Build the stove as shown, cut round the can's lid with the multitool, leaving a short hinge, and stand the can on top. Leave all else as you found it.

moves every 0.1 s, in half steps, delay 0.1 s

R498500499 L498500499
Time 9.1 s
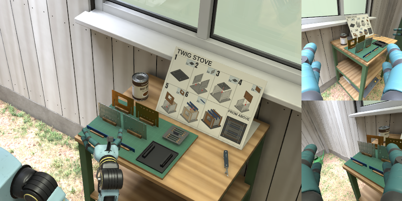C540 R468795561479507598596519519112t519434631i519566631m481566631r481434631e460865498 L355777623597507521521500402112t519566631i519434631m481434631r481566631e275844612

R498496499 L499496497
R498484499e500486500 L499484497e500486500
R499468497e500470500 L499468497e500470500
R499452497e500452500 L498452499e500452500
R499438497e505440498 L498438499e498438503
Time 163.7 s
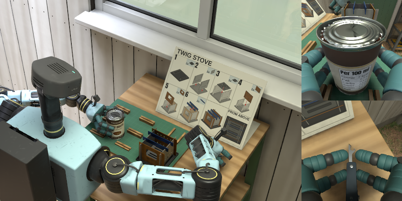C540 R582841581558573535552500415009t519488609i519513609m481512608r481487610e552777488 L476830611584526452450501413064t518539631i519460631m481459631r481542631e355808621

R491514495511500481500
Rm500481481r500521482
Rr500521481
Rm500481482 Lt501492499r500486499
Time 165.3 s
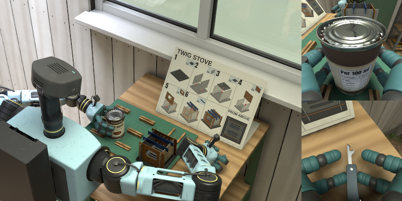C540 R581844580565564540552500415028t519478609i519522609m481514604r481487603e552779488 L476830611584526452450501413064t519539631i519460631m481459632r481542631e355808621

Rm500497498r500503496
Rm500499500r500502498 Lt500491500i500516499
Rm500500501r500501499
Rm500501501r500500501 Lt500492500i500514499m500514499r500486499
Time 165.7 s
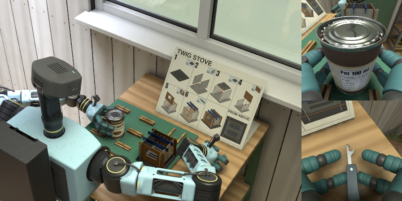C540 R581843580565564540552500415028t519478609i519522609m481515605r481486603e552779488 L476830611584526452450501413063t518539631i519460631m481459632r481542631e355808621

Rm500502502r500498502
Rm500503502r500497503 Li500516499r500485499
Rm500504503r500496503
Rm500505503r500496503 Lt500491499m500515498r500484498
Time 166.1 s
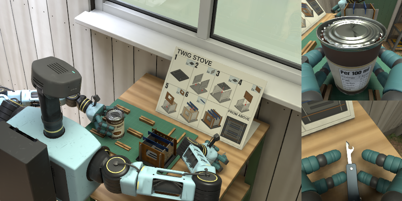C540 R581843580565564540552500415028t519478609i519522609m481516606r481484605e552779488 L476830611584526452450501413064t518540631i519460631m481459632r481542631e355808621

R498500499m500505503r500495503
Rm500506503r500495503
Rm500506503r500495503
Lt500492499i500515498m500514499r500486499
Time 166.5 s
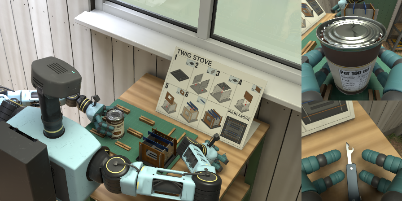C540 R581843580565564540552500415028t519478609i519522609m481520608r481480608e552779488 L476830611584526452450501413063t518539631i519460631m481458631r481542631e355808621

Rm500505503r500496503 Lt500493500i500514499m500513500r500487500
Li500513499m500512500r500488500
Rm500504503r500496503 Lt501494500i500512499m500511500r499489499
Rr500496502 Lt501493500i500513499m500513500r499487499
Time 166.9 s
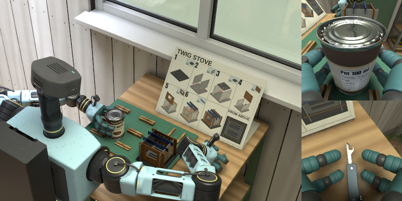C540 R581843580565564540552500415028t519478609i519522609m481522609r481479609e552779488 L476830611584526452450501413064t518540631i519460631m481458631r481542631e355808621

R494502494500496500500 Lt500491499i500516498m500515499r499485499
R484500488500490500500r500496502 Lm500516499
R475502483500486500500
R471504481500484500500r500498501 Lm500515499
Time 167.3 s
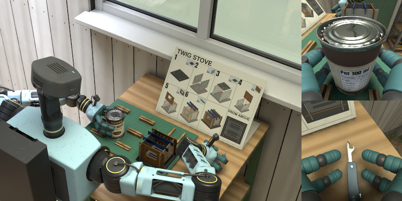C540 R579843579564565542555500417028t519478609i519522609m481524610r481476610e552779485 L476830611584526452450500413063t518540631i519460631m481459632r481542631e355808621

R477504484500488500500
Rm500501500 Lt501492500i500514499m500514499r499486499
Rm500500501r500501500
Rm500499500
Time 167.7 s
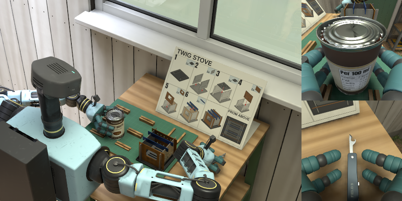C540 R577843578561564545560500420028t519478609i519522609m481525611r481475610e551780482 L476830611584526452450501413064t519540631i519460631m481459632r481542631e355808621

Rr500502499
R498504496m500498499
Rt500501500i500499500m500501500r500499500
Rt500511500i500495500m500491499r500509499
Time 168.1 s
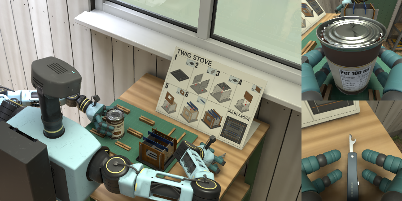C540 R577843578561565545560500420028t519478609i519522609m481524610r481477610e551780482 L476830611584526452450501413064t519540631i519460631m481459632r481542631e355808621

Rm500488500r500512500 Li500515499
Rt500505499i500495499m500488499
Rt500503500i500495500m500494500r500505500
Ri500495500m500501500r500500499
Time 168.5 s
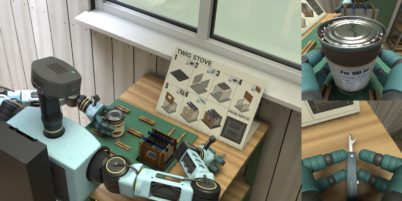C540 R576843578561565545560500420014t519486609i519516609m481515610r481486610e550780482 L476830611584526452450501413064t519539631i519460631m481459632r481542631e355808621

Rt500501500i500499500m500499499r500501499
Rt500501498i500498498m500495497r500505497
Rt500503497i500495496m500491495r500509495
Rt500505496i500493494m500489493r500511493
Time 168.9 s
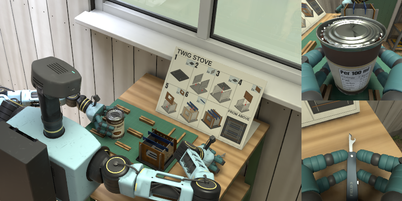C540 R576843578561565545560500420009t519488608i519513608m481515609r481486609e550780482 L476830611584526452450501413064t519539631i519460631m481459632r481542631e355808621

Ri500493495m500489493r500511493
Ri500496497
Rt500501500i500499500m500491494r500509494
Rt500496504i500504505m500497500r500502500
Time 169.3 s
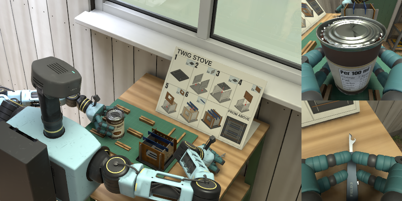C540 R576843578561565545560500420000t519492605i519507604m481514609r481487609e551780482 L476830611584526452450501413064t519540631i519460631m481459632r481542631e355808621

hold
Rm500496500r500503500
R499496497i500502502m500495500
R501486498m500494499r500504499
R501462498r500505499
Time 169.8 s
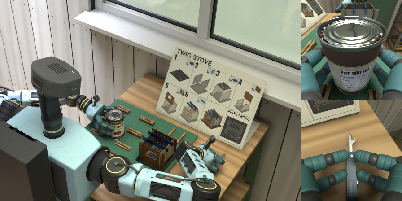C540 R576843578561565545560500420006t519488609i519511608m481514611r481486610e550780481 L476830611584526452450501413064t519540631i519460631m481459632r481542631e355808621

R500432500m500494498r500506498
R492402502m500493497r500507497
R483382509m500493496r500507496
R476368514m500493495r500508495
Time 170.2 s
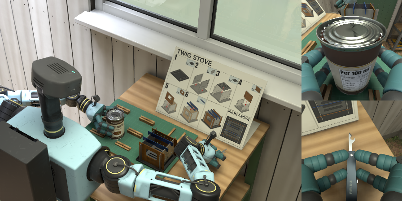C540 R576830578561565545559500420007t519488609i519511609m481514612r481485612e549778478 L476830611584526452450500413064t519540631i519460631m481459631r481542631e355808621

R470362520m500492495
R461360524m500492494r500509494e506460526
R450362527500504504500m500492494
R431380532499512511500m500491493r500509493
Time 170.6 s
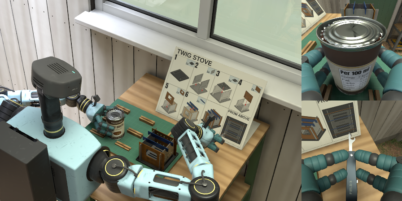C540 R570808581561565545559500420007t519488609i519511609m481514611r481486611e550773481 L476830611584526452450500413064t519540631i519460631m481459631r481542631e355808621

R405408538496522519500m500491493r500510493
R383442544494530527500m500491493r500510493
R368470547493536533500m500491492r500510492e498428637
R360488547493540537500m500490492r500511492e486432642
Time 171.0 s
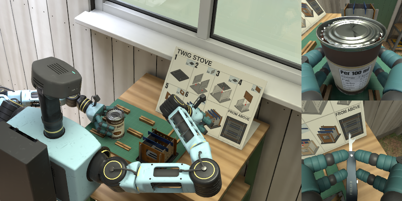C540 R557797587559571538550504413007t519488609i519511609m481514611r481486611e551763497 L476830611584526452451500413064t519540631i519460631m481459631r481542631e355808621

R357498545493542537500m500490492
R357500545492542539500m500489492r500511492
R357502545492542539500
R357502545492542539500m500489491r500512491
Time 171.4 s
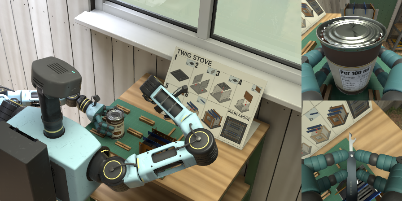C540 R535797593550584522528508404007t519488609i519511609m481514610r481486610e547754519 L476830611584526452450500413064t519540631i519460631m481459631r481542631e355808621

R356504547493542540500m500488491
R357504545493542540500
R357504545493542540500e436492600
R358504544493542540500m500487491r500513491
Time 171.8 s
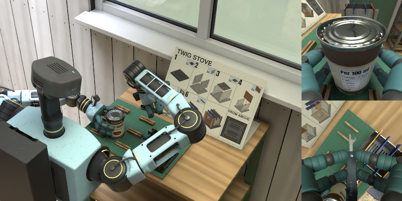C540 R513798600535593508504508400007t519488609i519511609m481514610r481487610e538752536 L476830611584526452450500413064t519540631i519460631m481459631r481542631e355808621

R358502544493542540500r500513490
R360502544494542538500m500487490
R362504544494542538500m500486490r500514490
R376504540494538535500
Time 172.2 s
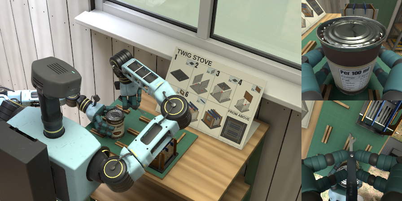C540 R488798608514599498478501403007t519488609i519511609m481514610r481487610e527753549 L476830611584526452450500413064t519540631i519460631m481459631r481542631e355808621

R396504533497532530500r500514489
R428502521497522521500m500485489
R459502511r500515489
R482500504501506507500
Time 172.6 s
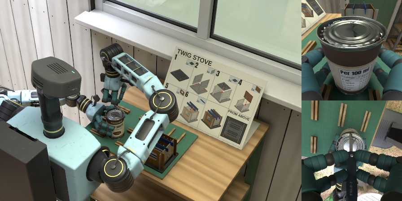C540 R474799612501600494465495406007t519488609i519511609m481514610r481487610e520755555 L476830612584526452450500413064t519540631i519460631m481459631r481542631e355808621

Rm500484489
Rr500515488
R499500497r500516488
Rm500484488
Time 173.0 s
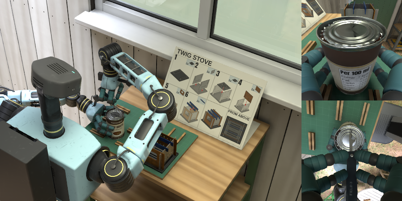C540 R473799612499600494463494407007t519488609i519511609m481513610r481487610e520755556 L476830612584526452450500413064t519540631i519460631m481459631r481542631e355808621

R502508497m500483488
R504520498m500483487r500517487
R506526497
R506526497
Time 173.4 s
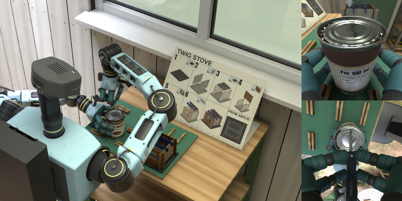C540 R473801612499600494464494407007t519488609i519511609m481513610r481487610e521756556 L476830612584526452450501413064t519540631i519460631m481459631r481542631e355808621

R509520496r500517486
R511512493m500482486
R511506493r500518486
hold
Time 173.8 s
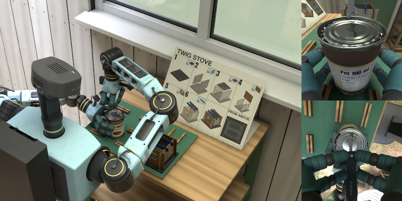C540 R474804612499600494463494407007t519488609i519511609m481513610r481487610e522757555 L476830612584526452450500413064t519540631i519460631m481459631r481542631e355808621

Rr500518485
Rm500481485
Rr500519485
hold
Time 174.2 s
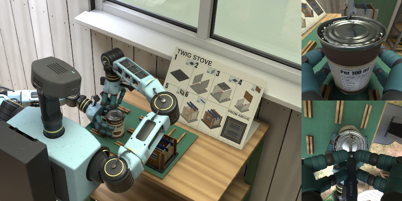C540 R475804612499600494463494407007t519488609i519511609m481513610r481487610e523757555 L476830611584526452450501413064t519540631i519460631m481459631r481542631e355808621

Rr500519484 Lt499491499i501516499m501515499r501485499
R502502497m500481484
hold
R505502496m500480484r500520484
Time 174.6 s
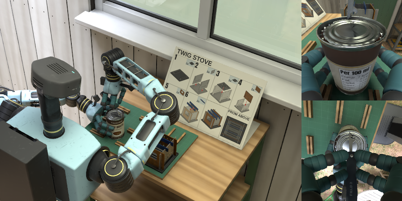C540 R475804612499600494463494407007t519488609i519511609m481513610r481487610e523757555 L476830611584526452450500413064t518539631i519460631m481459632r481542631e355808621

R507500495 Li501515498m501514499r501486499
R513496494499500497500r500520483
R519492490498500496500m500480483
R525488489498500495500
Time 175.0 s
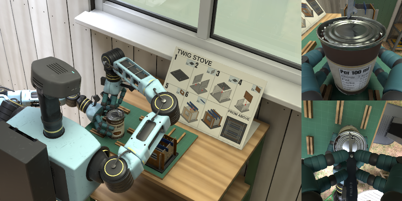C540 R476804611499600494464494407007t519488609i519511609m481513610r481487610e523757554 L476830611584526452450500413064t518539631i519460631m481459631r481542631e356808621

R528484486497500494500m500479483r500521483
R534484485497500494500 Lt500492500i501514499m501514499r501486499
R538486482496500491500m500479482r500521482
R538488482496500491500
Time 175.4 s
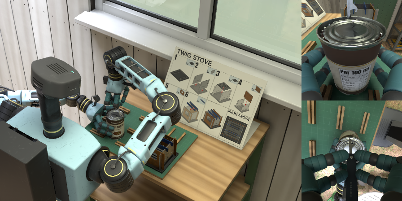C540 R481800609503600493463494407007t519488609i519511609m481513610r481487610e525755553 L476830611584526452450500413064t518540631i519460631m481459631r481542631e356808621

R538492482496500491500 Lt500491499i501515498m501514499r501486499
R535494483496500491500r500522482 Li501517498m501515499r501484499
R534496485496500491500m500478482e504482489 Lt500490499i501517498m501516499r501484499
R526504487496500491500m500478481e501482489 Li501516498
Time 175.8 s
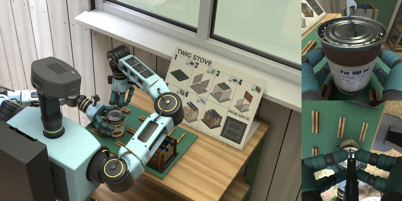C540 R485799607506599491463494407007t519488609i519511609m481513610r481487609e526754550 L476830611584526452450501413063t518540631i519460631m481459632r481542631e355808621

R517514491r500522481e498484495 Lm501515499r501485499
R506524494e499494497 Lt500491500i501515499m501515499r501485499
R504530498
R501536498r500523481 Lt500492499m501514499r501486499
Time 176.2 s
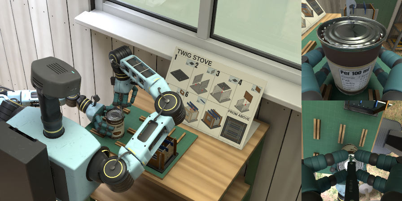C540 R488800606509599490463494407007t519488609i519511609m481513609r481487609e527752549 L476830611584526452450501413063t518540631i519460631m481459632r481542631e355808621

R504540498m500477481 Lm501514499
R502532497 Lt500491499i501516498m501515499r501485499
R502526497r500523482
R504512498 Li501515499
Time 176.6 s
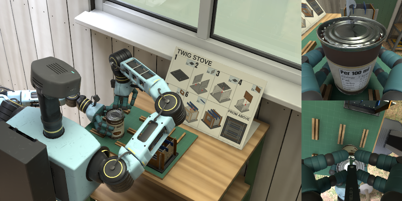C540 R488803606509599491463495407007t519488609i519511609m481513609r481488608e527753549 L476830611584526452451501413064t518540631i519460631m481459631r481542631e356808621

R504496498r500522483
R499486497498490496500 Lt500492500i500514499m501514499r500486499
R492480498500474496500
R482482499504456498500m500477480
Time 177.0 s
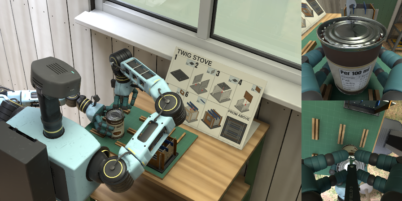C540 R488802606509599490465494407007t519488609i519511609m481513610r481488610e527752549 L476830612584526452450500413064t518540631i519460631m481459631r481542631e355808621

R475486500505440498500
R472494500506432501500m500477479 Lt501491499i500516498m500515499r500485499
R472498500506428501500m500477478
R472502500505428503500
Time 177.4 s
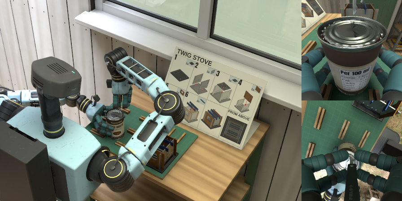C540 R484800607512599496496497400007t519488609i519511609m481513611r481488610e526752550 L476830612584526452450500413063t518540631i519460631m481459631r481542631e355808621

R472502500503426502500
R472502500502426501500m500477477r500522480
R472500500500426500500 Li500514499m500514499r500486499
R472500500500426500500
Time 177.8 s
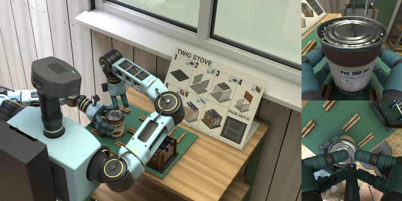C540 R479800608511599503540498408007t519488609i519511609m481513611r481488610e526753551 L476830612584526452450500413063t519540631i519460631m481459631r481542631e355808621

R474500501497426501500m500477476
R474502501497430501500 Lt500493500i500513499m500513499r500487499
R477502501497438501500
R481508501497452501500m500477475r500522479
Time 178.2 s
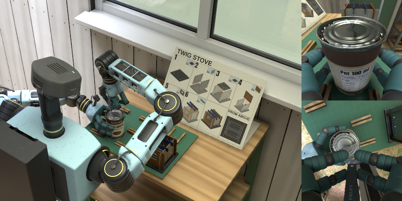C540 R476800608510599506569497428007t519488609i519511609m481513610r481488610e525755552 L476830612584526452450500413064t519540631i519460631m481459631r481542631e355808621

R491516500500470500500
R497516501 Lt500491499i500515498m500514499r500485499
hold
Li500516499m500515499r500484499
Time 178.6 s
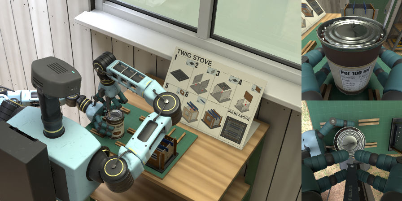C540 R474802609509599507580497440007t519488609i519511609m481513610r481488610e525756553 L476830612584526452450501413064t519540631i519460631m481459631r481542631e355808621

Rr500522479
Li500515499m500514499r500485499
hold
Rr500522478 Lt500492500i500514499m500513499r500487499
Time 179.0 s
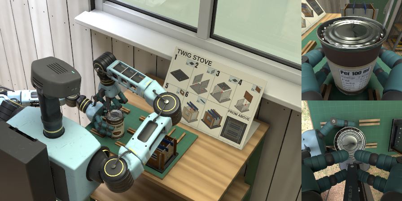C540 R474802609508599507581497441007t519488609i519511609m481513610r481488610e525756553 L476830611584526452450501413063t518540631i519460631m481459631r481542631e355808621

R500504496504502498500
R498498495509500496500
R497496494511500497500
R497496494 Li500515499m500514499r500485499
R498504495505502498500
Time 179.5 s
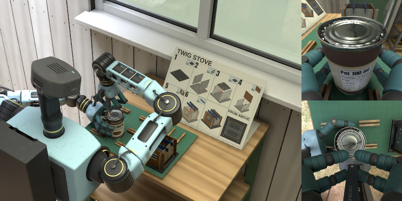C540 R473802608510599510581498441007t519488609i519511609m481513610r481488609e525756552 L476830612584526452450501413064t518540631i519460631m481459631r481542631e355808621

R500514496
R501522498
R503530499
R503534502
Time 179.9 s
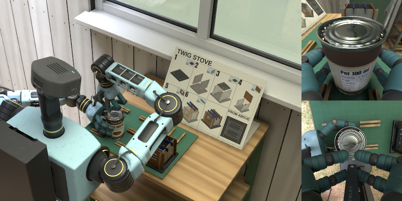C540 R473803608510599512580499440007t519488609i519511609m481513609r481488609e526756552 L476830611584526452450501413064t518540631i519460631m481459631r481542631e355808621

hold
R503504499
R500482496
R503474495503490499500m500477477r500522480 Lt500491499i500516498m500515499
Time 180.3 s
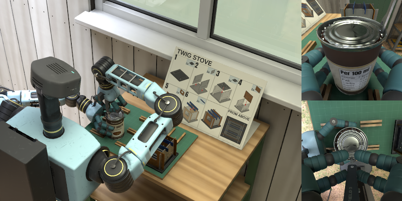C540 R473805608510599511580499440007t519488609i519511609m481513609r481488609e526757552 L476830611584525452450501413064t518540631i519460631m481459631r481542631e355809621

R503474495503476499500m500477477
R504484493501464498500
R507492492500456500500m500477477
R506502494500462500500
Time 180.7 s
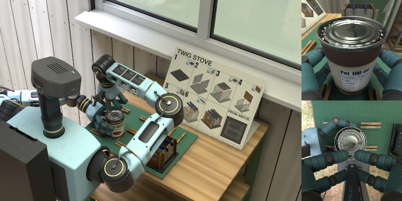C540 R474802608509599513589498454007t519488609i519511609m481513609r481488609e527756551 L476830612584526452450500413063t518540631i519460631m481459631r481542631e355808621

R504514498 Lt500492500i500514499m500514499r500486499
R503524499
R503530502m500477478
R503532502e504510500
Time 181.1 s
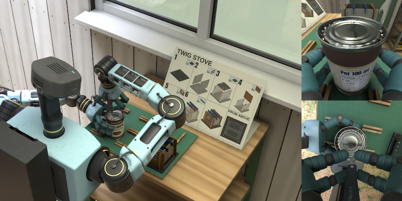C540 R474803608507599514593499463007t519488609i519511609m481513609r481488609e528758551 L476830611584526452450501413064t518540631i519460631m481459631r481542631e355808621

R503532502r500522481e502506501
R501502498 Lt500491499i500515498r500485499
R501482494 Lt500490499i500516498m500515499r500484499
R503474495 Lm500516499
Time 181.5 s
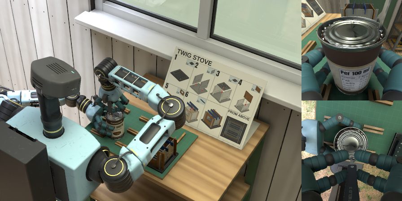C540 R474805608507599513593499463007t519488609i519511609m481513609r481488609e528758551 L476830611584525452450501413063t518540631i519460631m481459631r481542631e355808621

R500476496
Lt500491500m500514499r500485499
Li500515499
Lt500492500i500514499r500486499
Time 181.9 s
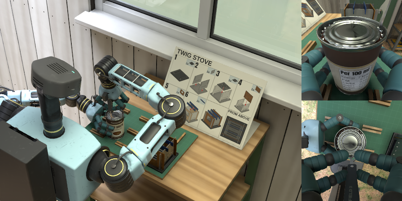C540 R474802608507599514593499463007t519488609i519511609m481513609r481488609e528756550 L476830611584526452450500413063t518540631i519460631m481459631r481542631e355808621

Rm500477479
Lt500490499i500516498m500515499r500484499
Lm500516499
R502498497m500477478 Li500517498r500483498
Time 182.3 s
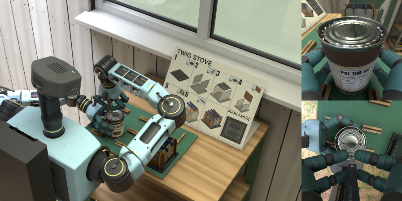C540 R474802608507599514593499463007t519488609i519511609m481513610r481488609e528756550 L476830612584526452450500413063t518540631i519460631m481459632r481542631e355808621

hold
Li500516499m500515499r500484499
hold
Lt501492500i500514499m500514499r500486499
Lm500513499
hold
Lt500491499m500514499
R502498497500496500500 Lt500490499i500516498m500516499r500484499
R502498497500484500500 Li500517498
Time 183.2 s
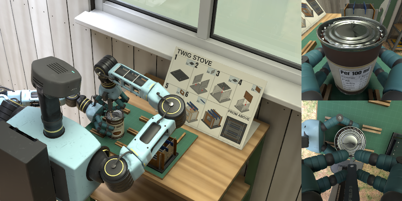C540 R474802607507599514593499464007t519488609i519511609m481513610r481488609e528756550 L476830612584526452450500413063t519540631i519460631m481459632r481542631e355808621

R505498496500470500500
R507498495500460500500 Lt500491499i500515498m500515499r500485499
R507500495500458500500
R506508497500468500500 Lt500492500i500514499m500513499r500486499
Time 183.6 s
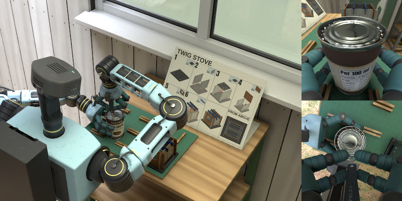C540 R475802607504599515599499483007t519488609i519511609m481513610r481488609e530757549 L476830612584526452450500413063t519540631i519460631m481459632r481542631e355808621

R504518498
R502526501 Lr500487499
R502532501 Lr500486499
Rm500477478r500522481 Lt500491499i500516498m500515499r500485499
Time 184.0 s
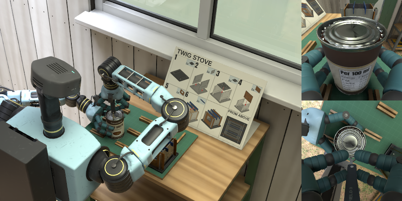C540 R476803607503599515599499489007t519488609i519511609m481513609r481488609e531759549 L476830611584526452450501413064t519540631i519460631m481458631r481542631e355808621

R502526501
R502490497
R501476494501498498500
R503474495501484498500
